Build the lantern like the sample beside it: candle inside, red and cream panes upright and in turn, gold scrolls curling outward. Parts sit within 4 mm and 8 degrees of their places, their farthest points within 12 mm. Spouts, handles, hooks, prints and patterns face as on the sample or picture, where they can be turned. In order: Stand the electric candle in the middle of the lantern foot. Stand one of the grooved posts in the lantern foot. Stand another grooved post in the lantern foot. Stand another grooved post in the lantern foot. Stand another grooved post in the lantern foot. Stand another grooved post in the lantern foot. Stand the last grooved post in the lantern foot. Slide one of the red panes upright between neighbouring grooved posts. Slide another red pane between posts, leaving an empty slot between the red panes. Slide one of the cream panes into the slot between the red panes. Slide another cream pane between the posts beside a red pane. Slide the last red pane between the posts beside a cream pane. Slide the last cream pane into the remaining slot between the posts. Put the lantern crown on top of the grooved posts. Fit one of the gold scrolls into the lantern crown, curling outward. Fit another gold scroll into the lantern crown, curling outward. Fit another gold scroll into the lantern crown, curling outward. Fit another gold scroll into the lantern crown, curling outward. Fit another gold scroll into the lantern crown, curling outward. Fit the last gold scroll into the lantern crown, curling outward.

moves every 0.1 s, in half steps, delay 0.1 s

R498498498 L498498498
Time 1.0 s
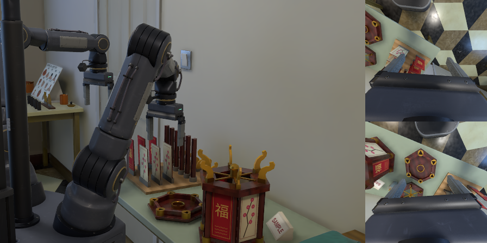C513 R488601611500600500417500556110e480519537 L424585673500600500417500556110e365521621

R500486498
R500466498
R498450498
R498440500
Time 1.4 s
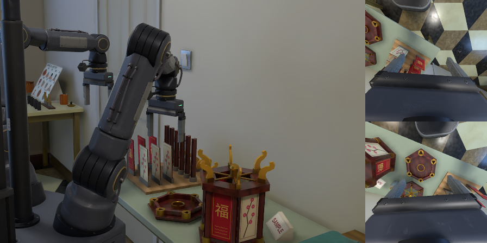C513 R488596611500600500417500556110e480518536 L424585673500600500417500556110e365520621

R498446500
R498460498
R498480498
hold
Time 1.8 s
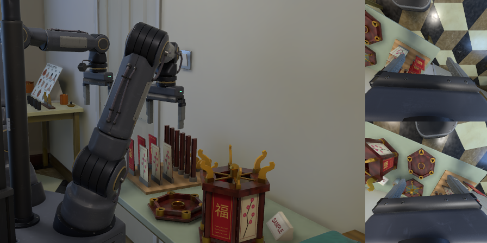C513 R488586611500600500417500556110e479518534 L424585673500600500417500556110e365520621

R498498498
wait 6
B501501499
B505504491
B512510477
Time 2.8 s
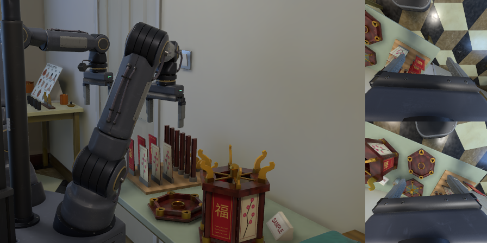C513 R488586611500600500417500556110e478518534 L424585673500600500417500556110e365521621

B520517461
B526522449
B532526440
R498498498 B535528434
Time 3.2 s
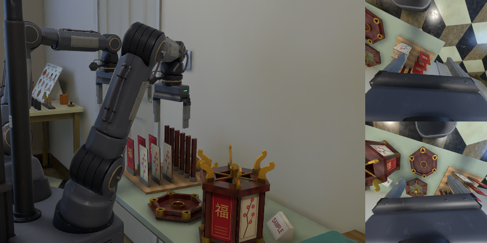C513 R493586611500600500422500563110e476518536 L434584678500600500422500563110e373521635

B537529429
B537528430
B535527434
B530525442
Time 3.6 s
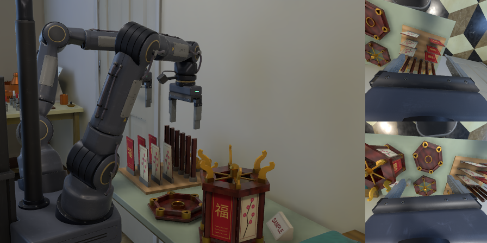C513 R505586610500600500439500579110e472518540 L463585689500600500439500579110e392521658

B524520453
B518515466
B510509480
hold
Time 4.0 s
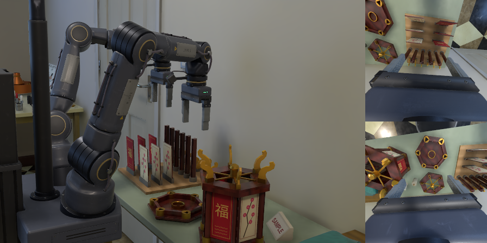C513 R513586609500600500451500587110e469518543 L483585693500600500451500587110e407520672

hold
hold
hold
hold
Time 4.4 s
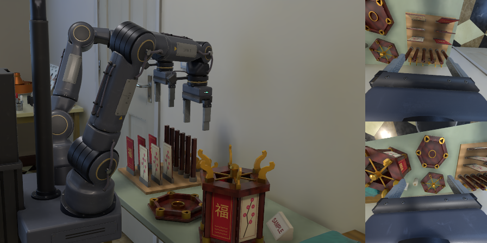C513 R513586608500600500452500588110e469518544 L484584692500600500452500588110e408520673

hold
hold
R517508509500500500460
R540520518500500500460
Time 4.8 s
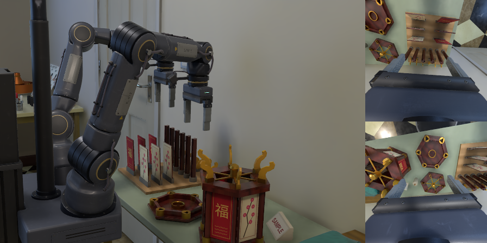C513 R513586608500600500452500588110e469518544 L484585693500600500452500588110e409521673

R569538523500500500460
R590550520500502500500
R604564508500514498468
R606572497500530498500
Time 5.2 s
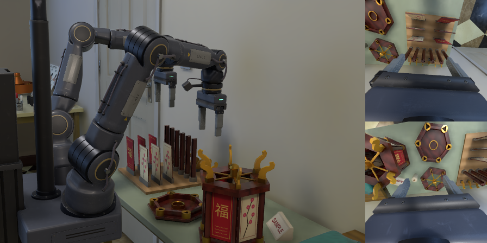C513 R527593613499600500453500588080e479521553 L484585693500600500452500588110e409521673

R598582483500550498500
R587588473500564498500
R570596469500564498500
R554600468500554498500
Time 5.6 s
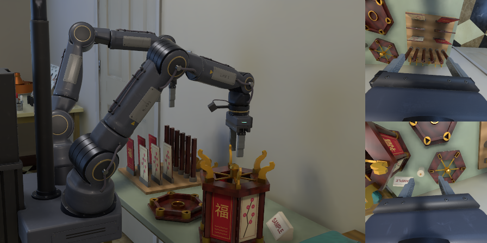C513 R549611610499600499484501599063e492530562 L484585693500600500452500588110e408520673

R530590478502534498500
R514576488502514498500
R503554494500504498500
R498534498
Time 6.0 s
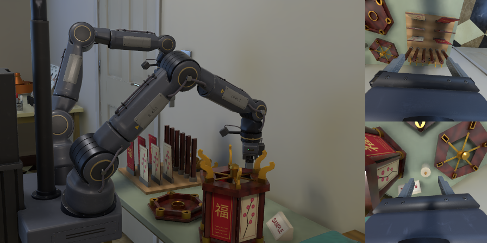C513 R557631605500600500512500599063e499537565 L484585693500600500452500588110e408520673

R498514500
hold
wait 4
R498496500
hold
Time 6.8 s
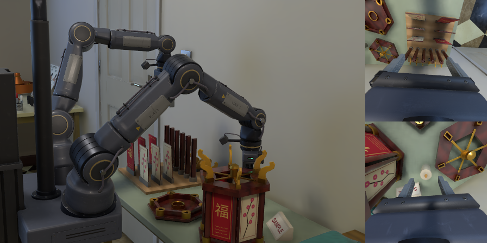C513 R557636605500600500512500599063e501539566 L484585693500600500452500588110e408520673

hold
hold
R498522498
R498548498
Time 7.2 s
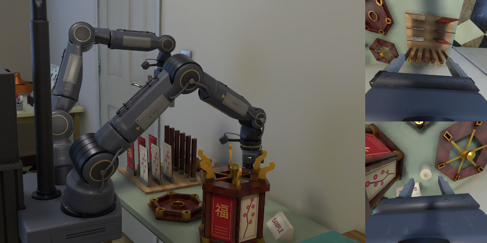C513 R557636605500600500512500599063e501539566 L484585693500600500452500588110e408520673

R498564498
R498566500
R498552500
R498536498
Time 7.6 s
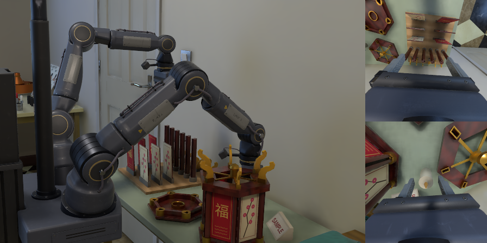C513 R557648605500600500512500599063e505544568 L484585693500600500452500588110e408520673

R498516498
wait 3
R498498500500500500469
hold
hold
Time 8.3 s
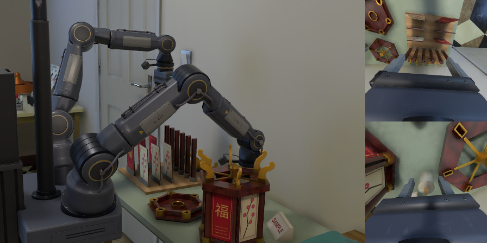C513 R557653605500600500512500599063e506546569 L484585693500600500452500588110e408520673

hold
hold
hold
hold
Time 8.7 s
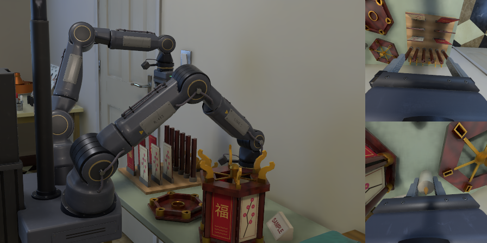C513 R557653605500600500512500599035e506546569 L484585693500600500452500588110e408520673

hold
R500498500500500500494
hold
R498498500
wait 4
R498478502
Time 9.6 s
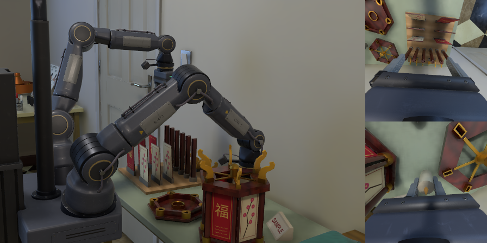C513 R557653605500600500512500599035e506546570 L484585693500600500452500588110e408520673

R493456507
R473438528
R450432549
R425440561
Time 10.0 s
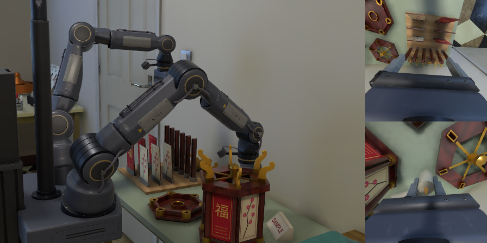C513 R555645608500600500512500599035e503542569 L484585693500600500452500588110e408520673

R407454562
R391468548
R380476530
R375486507
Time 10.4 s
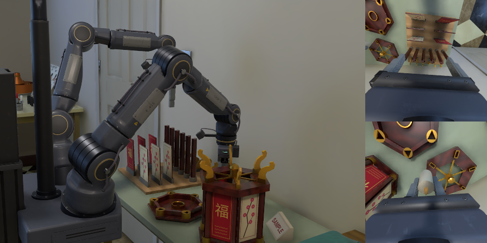C513 R539636619500600500512500599035e491532572 L484585693500600500452500588110e408520673

R381494485e454464472
R390504466
R407514459
R435528465
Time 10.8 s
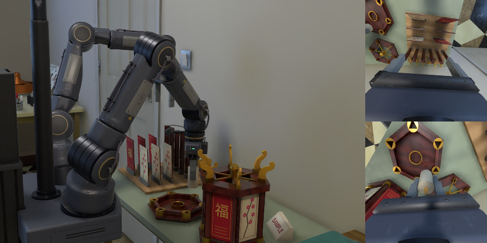C513 R510634618501600500512500599035e480524567 L484585693500600500452500588110e408521673

R463538476
R486538486
R495528493
R498514498
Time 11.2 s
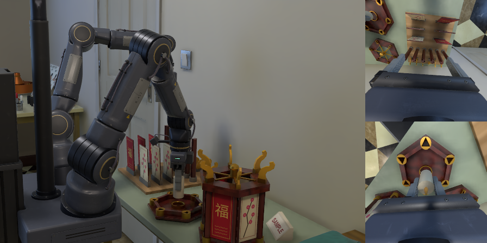C513 R500641613500600500512500599035e479523567 L484585693500600500452500588110e409521673

hold
hold
R500506500
R500514500
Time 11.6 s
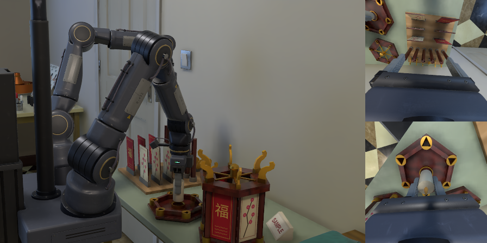C513 R500643613500600500512500599035e479523568 L484585693500600500452500588110e409521673

R500514500
R498512500
R498512500
R498514500
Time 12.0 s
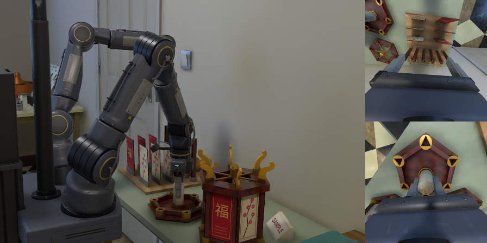C513 R500647613500600500512500599035e481525571 L484585693500600500452500588110e409521673

R498514498
R498514498
hold
hold
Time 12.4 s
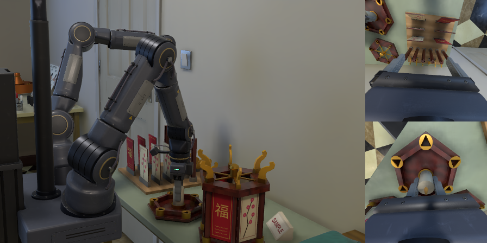C513 R500649613500600500512500599035e482526573 L484585693500600500452500588110e409520673

R500502500500500500521
hold
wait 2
R498502498
hold
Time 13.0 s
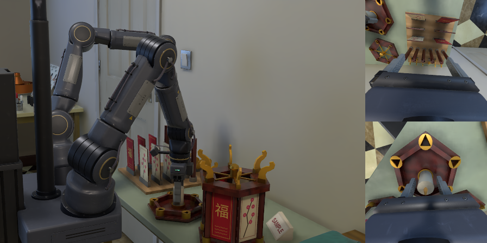C513 R501650613500600500512500599056e482526573 L484585693500600500452500588110e409521673

hold
hold
R500478500 L513510492500504500460
R500452500 L531520485500514500460
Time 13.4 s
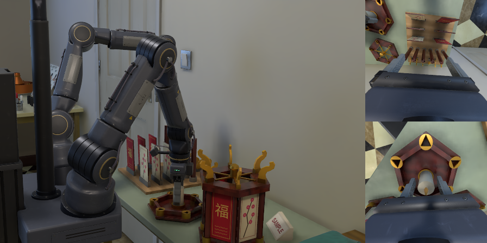C513 R500649613500600500512500599056e482526573 L485585693500600500452500588110e408521673

R498424498 L542526478500538500460
R495404493 L546528477500562498500
R490398472 L542528478500574498460
R484400445 L537526482500580500460
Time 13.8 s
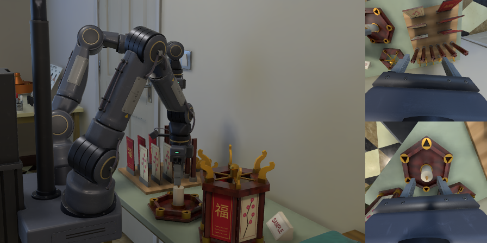C513 R500632612500600500512500599056e475521563 L494591688500600500485500599079e416523675

R482406424500500500500 L535524483500582500471
R484412412 L533524483500582498500
R491416403 L533524485500582498500
R498418396 L535526483500584498500
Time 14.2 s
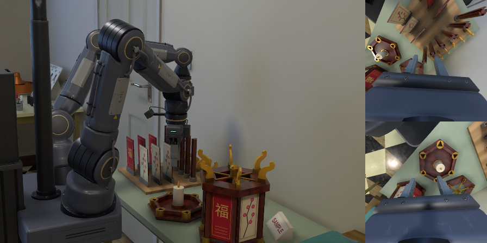C513 R497612595501600501512499599056e462516539 L502597685500600500545500589043e424527677

R506424396 L537530482500578500500
R515428391502496500500 L540536480500570500500
R527436391508480499500 L540542480500548498500
R537446396516462501500 L533544485500524498500
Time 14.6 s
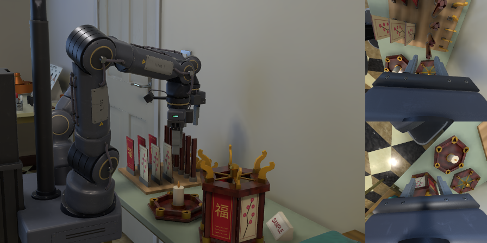C513 R499596573501600503509497600056e447520518 L511604681499600500585501553043e432533679

R544454404522450501500 L520538491
R551464411526444504500 L507526497500502500500
R558478416523446506500 L498512500
R561492423519456505500
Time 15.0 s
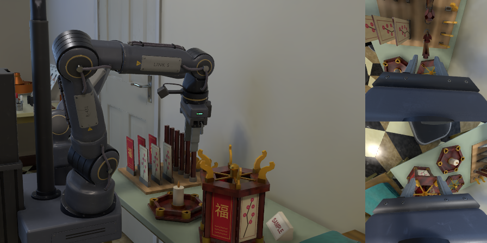C513 R510587553494598520472479594056e440523511 L514611679500600500588500547043e438537680

R557508436512470504500
R550518451506482501500
R531524472
R514522488
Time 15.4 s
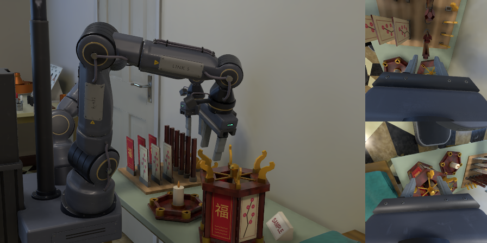C513 R521589540486595527455470584056e451518523 L515612679500600500588500547043e438537680

R503512496
hold
hold
hold
hold
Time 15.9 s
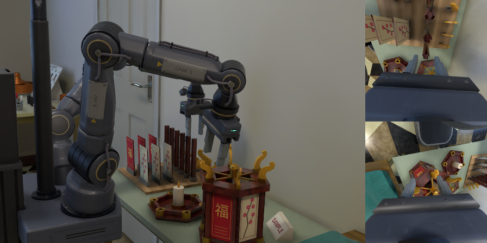C513 R522591539487596526455471584056e454518526 L514611679500600500588500547043e438537680

hold
R498498502 L496498501
hold
R498500502
R498500502
hold
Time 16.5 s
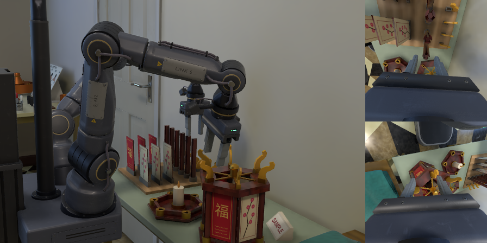C513 R523591540487596526455471584056e454518526 L514611679500600500588500547043e437537680

L498502500
L498520500
L498540500
L496554499
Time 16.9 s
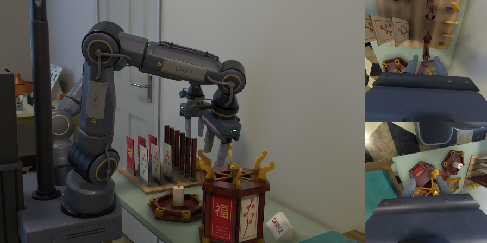C513 R523591540487596526455471584056e454518526 L514615679500600500588500547043e438537680

L496556499500500498500
L498546502
L498530502
L498514500
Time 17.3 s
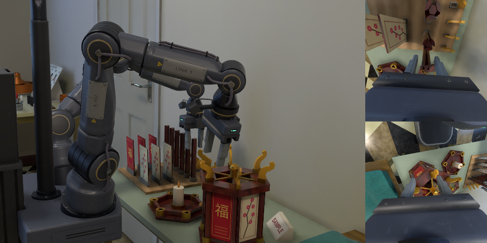C513 R523591540487596526455471584056e454518526 L514626679500600500588500547043e440540682

L498502500
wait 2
L498498500500500500460
L498498500500500500460
L498498500500500500460
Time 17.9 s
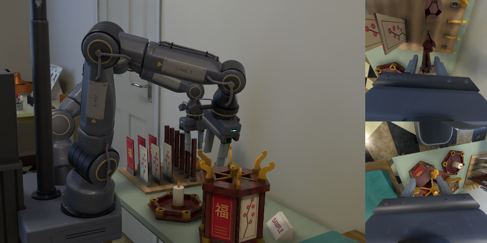C513 R523591540487596526455471584056e454518526 L514627679500600500588500547043e440540682

L498498502500500500466
hold
hold
L498498500
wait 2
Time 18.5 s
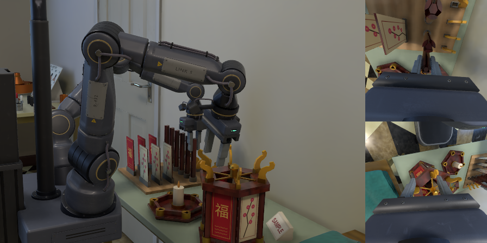C513 R523591540487596526455471584056e454518526 L514627679500600500588500547021e440540682

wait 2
L498478500
L499454496
L504440476
L508440451500496500500
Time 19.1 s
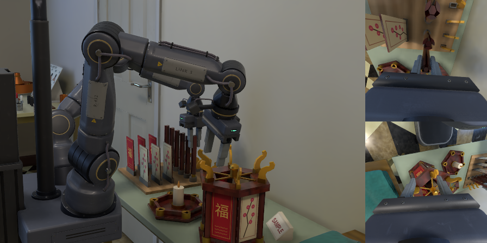C513 R523591540487596526455471584056e454518526 L514622679500600500588500547021e439539681

L511446417500486500500
L511456390500474500500
L507468382500464500500
L504474375500454500500
